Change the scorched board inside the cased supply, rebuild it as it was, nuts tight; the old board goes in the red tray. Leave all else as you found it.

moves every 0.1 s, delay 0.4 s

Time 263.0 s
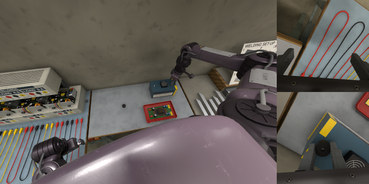C558 R569660369500600500427500432027e602562309 L411657255482598504417487445110e449609167

R500499498500551500500
R500499498500532500500
R500499498500512500500
hold
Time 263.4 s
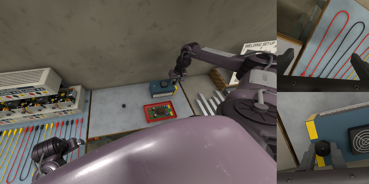C558 R569660369500600500400500508027e602563309 L411657255482598504417487445110e449609167

hold
R500499498500500500513
hold
hold
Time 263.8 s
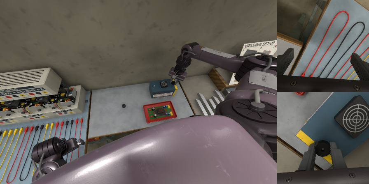C558 R569660369500600500416500554027e602564309 L411657255482598504417487445110e449609167

hold
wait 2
R499498499500496500500
R499499499500477500500
R499499499500458500500
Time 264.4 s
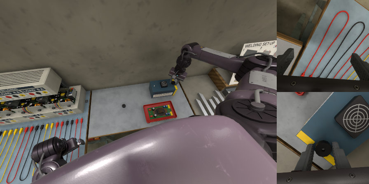C558 R569660368500600500416500554040e602564308 L411657255482598504417487445110e449609167

R499499499500449500500e499493502
R499498499500447500500
R499498499501447500500
R500499498500447500500
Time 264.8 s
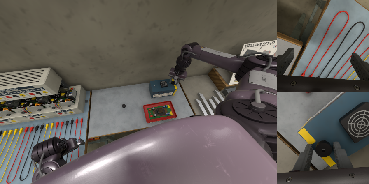C558 R569660368500600500406500533040e602564309 L410657255482598504417487445110e449609167

R500499499500447500500
R499499499500447500500
R499499499500446500500
R499499499500446500500
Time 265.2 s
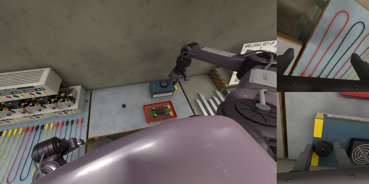C558 R569660368500600500411500455040e602562309 L411657255482598504417487445110e449609167

R499499499501447500500
R500499498501447500500e499494503
R500499498500447500500
R499498499500447500500
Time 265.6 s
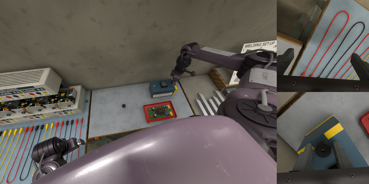C558 R569660369500600500471500404040e602562310 L410657255482598504417487445110e449609167

R499499499500447500500
R500499499500447500500
R500499499501447500500
R499499498501447500500
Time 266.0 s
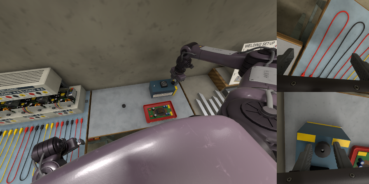C558 R569660368500600500549500413040e602559310 L410657255482598504417487445110e449609168

R500499498500447500500
R500499499500447500500
R499499499500447500500e497494503
R499498499500447500500
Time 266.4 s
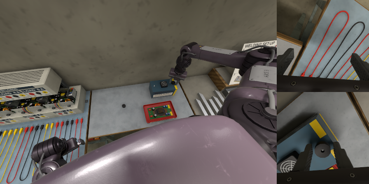C558 R569660368500600500597500474040e602559310 L411657255482598504417487445110e449609167

R499498499501447500500
R500499498501447500500
R500499499500447500500
R500499499500451500500
